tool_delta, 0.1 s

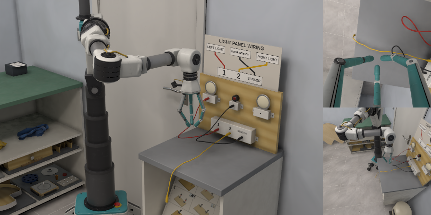R 132 743 1766, 6 100 -2, 87 -4 49, 20, tips 0 -17 199, 14 8 200, -14 8 199. Base. Camera 927, 0 35 94, 100 0 0

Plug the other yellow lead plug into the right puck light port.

R491474514501501525501t500500500i500500499m500500500 B500500500
